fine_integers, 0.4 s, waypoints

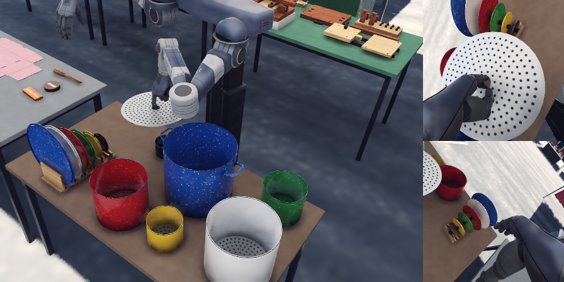R 403 -404 576, -12 -8 -99, 81 57 -14, 96, tips 15 -12 123, 21 106 124, 4 106 125, -13 107 122, -28 104 102. L 224 27 393, -49 15 -86, -83 22 52, 29, tips 23 -76 100, 22 -127 113, 2 -112 125, -10 -38 59, -21 -37 54. Base. Camera 1029 1189 1345, -52 -57 -64, -77 64 5
40330,-40435,57569,-14197,-27213,1955,9600,1494,-1203,12306,2111,10565,12424,395,10633,12532,-1254,10669,12162,-2814,10437,10222,22444,2703,39282,16795,-21879,-6253,2913,2335,-7567,10015,2236,-12734,11265,182,-11227,12501,-990,-3764,5904,-2103,-3748,5406,0,0,0

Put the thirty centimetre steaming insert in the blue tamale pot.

40320,-40402,57579,-14203,-27217,1955,9600,1492,-1200,12307,2112,10562,12425,393,10631,12533,-1256,10666,12164,-2815,10434,10224,22472,2728,39345,16820,-21909,-6198,2767,2315,-7650,9987,3021,-13190,10912,400,-10407,12503,-1012,-3815,5879,-2042,-3754,5424,-10,1633,211
